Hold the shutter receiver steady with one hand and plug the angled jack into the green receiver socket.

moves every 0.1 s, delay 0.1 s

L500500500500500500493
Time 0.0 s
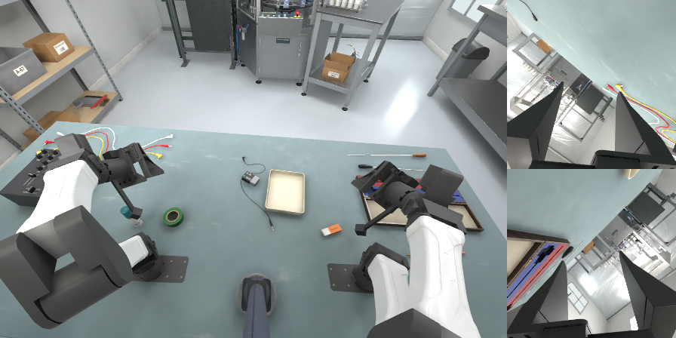C552 R584635338489550586424440525075 L423636349532563571411546500075

L503498508499500500500
L508496521497500501494
L515492534494499503500
L522489541492498503493
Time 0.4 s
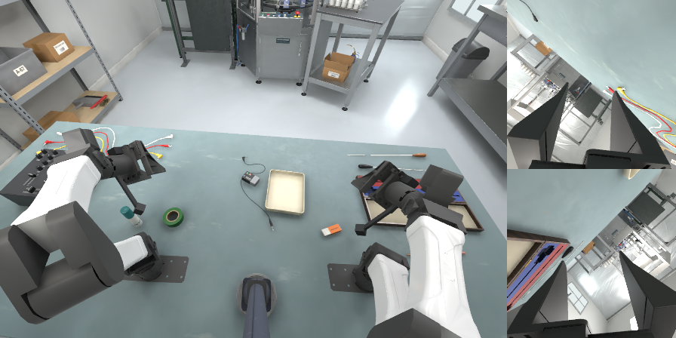C552 R584635338489550586424440525075 L426637353533566568411546498062

L529488544492497504500
L534490545492496505494
L540491547492496507500
L543493545493495508493
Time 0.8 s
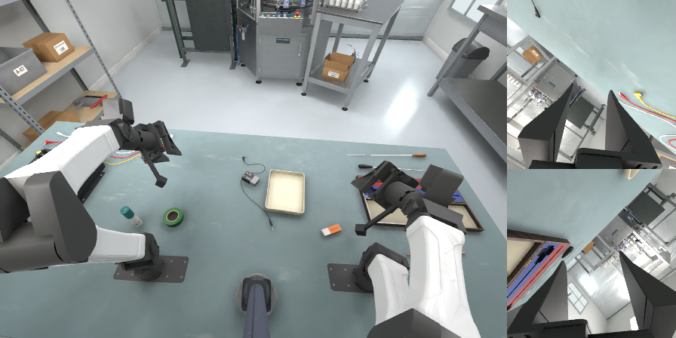C552 R584635338489550586424440525075 L438633369527576559409540489049

L547498539493495509500
L550503532493495510494
L553509526493495511500
L555513521495495511493
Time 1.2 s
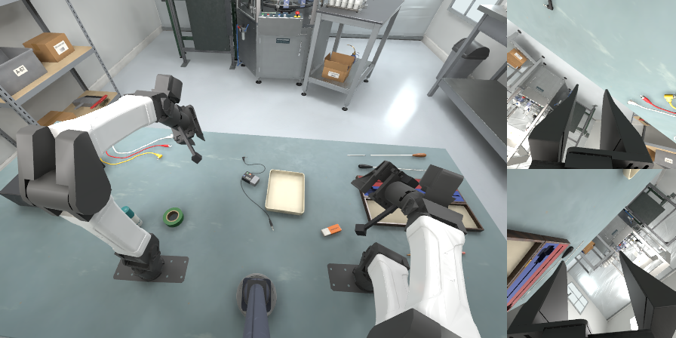C552 R584635338489550586424440525075 L456632384514583553406528481036

L555516515497496512500
L553517512498497512496
L549519507499497512500
L544521502500497511500
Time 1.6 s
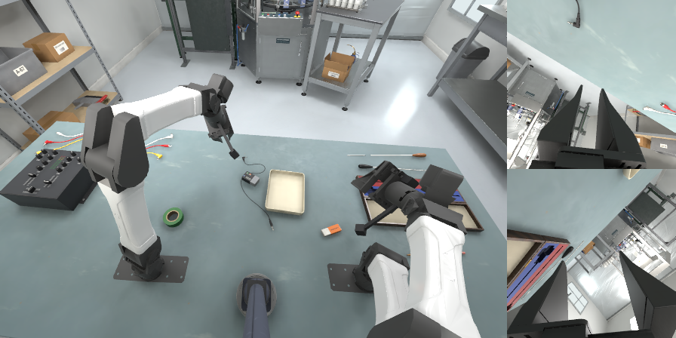C552 R584635338489550586424440525075 L477638391498586551404513475025

L538523500501498510500
L532523501503499508500
L523522501502499506500
L513522501501499505500
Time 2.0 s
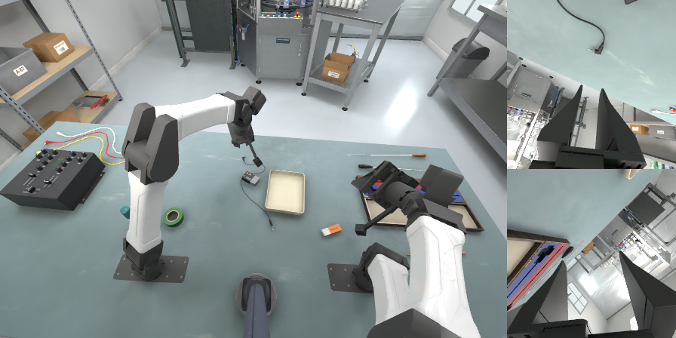C552 R584635338489550586424440525075 L491646391487584553404502473025

L507519501500500503500
L502515503
L500511504501500501500
L500510501
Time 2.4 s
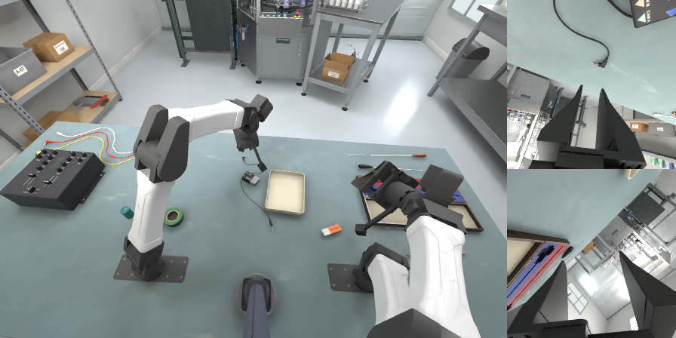C552 R584635338489550586424440525075 L493650391485583554404500473025

L499509500499500502500
hold
hold
L498504499
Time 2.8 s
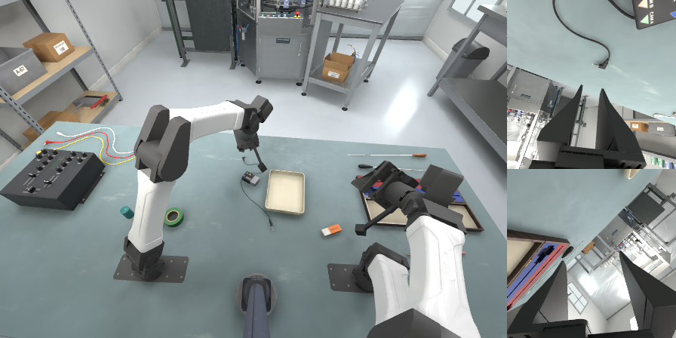C552 R584635338489550586424440525075 L493651391485583554404500473025

L497499498500501500500
L495502497499502501500
L492508495498503502500
L492512496498502502500
L494513498498501501500
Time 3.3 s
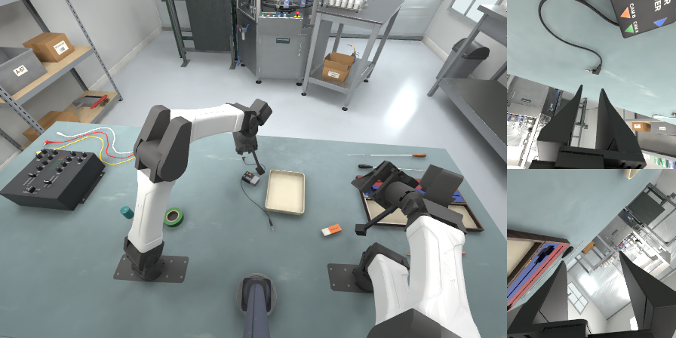C552 R584635338489550586424440525075 L491654390484584552403496476025

L497513501499501501500
L498516502
L497521501499501501500
L496523500
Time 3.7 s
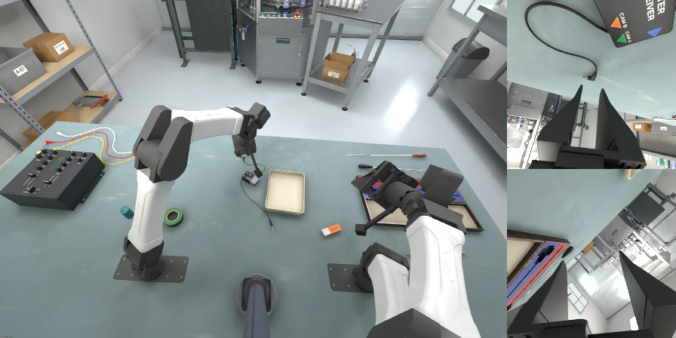C552 R584635338489550586424440525075 L490658390484584552403496476025

L497522500
L498519500
L498516501
L498513501
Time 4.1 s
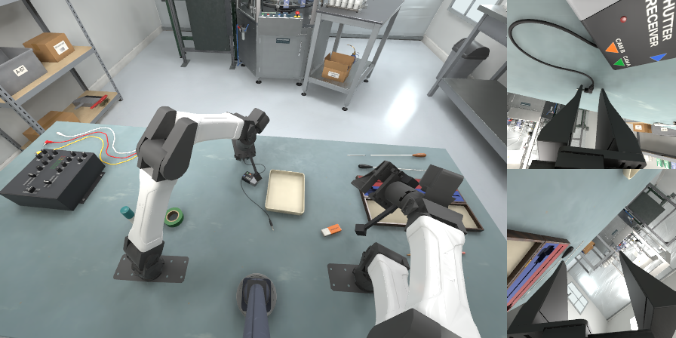C552 R584635338489550586424440525075 L490663390483584551403495477025

L498512501
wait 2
L498507503500500500496
L499502505501499499495
L499502505
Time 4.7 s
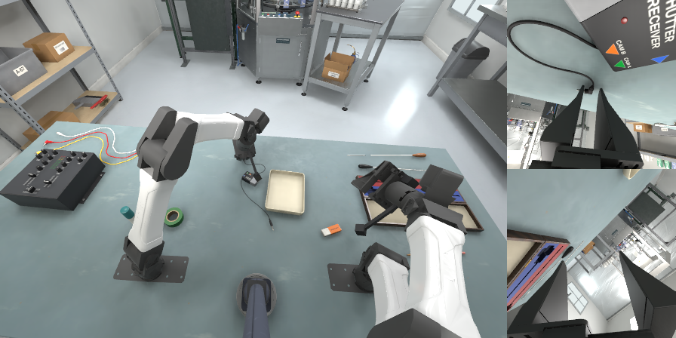C552 R584635338489550586424440525075 L490663390483584552403495477020

hold
L501505503500500500500
L501507502
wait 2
R493498511497498497500 L500507502500500500480
R486495521493495494500 L501506502
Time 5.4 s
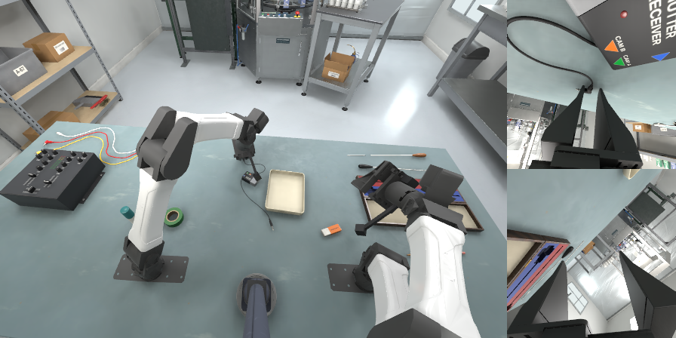C552 R584635338489550586424440526075 L490663390483584551403495476020

R481492525492491490500 L501499501
R484493521492490488500 L500490501500501499500
R483494518493488486500 L499484500497505500500
R483496516493487485500 L499480498495511500500
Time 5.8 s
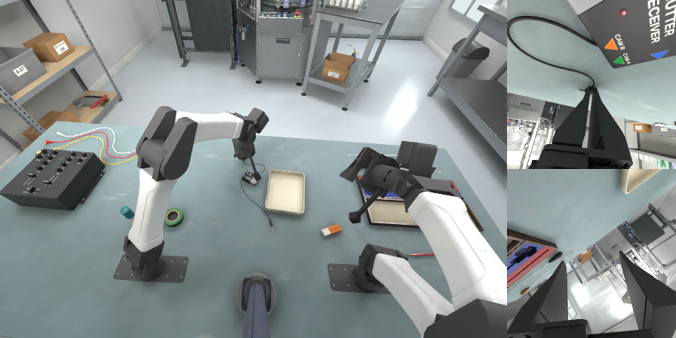C552 R577634346487561578415453522075 L490662390483585551403494478006

R483495514494486485500 L499484500493513500500
R484496512494486485500 L497492499492513501500
R485496511494486484500 L497495499492514501500
R485497510495486484500 L497499497492515501500
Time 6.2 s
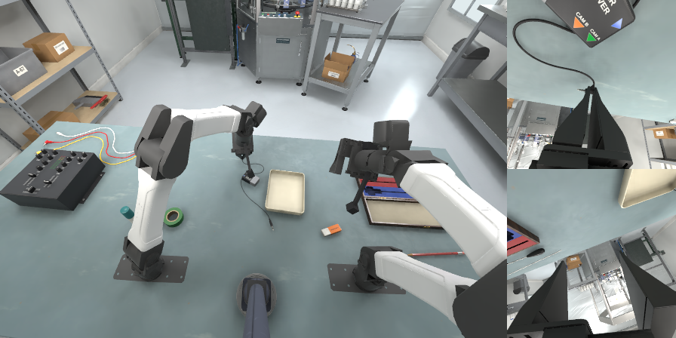C552 R570632352486570570404472508075 L489658389490589544401491495006

R485498510495485485500 L496501495491516501500
R485499509495485485500 L495502495491516500500
R485499509495485485500 L496501496491516500500
R485498509496485484500 L496501496492516499500
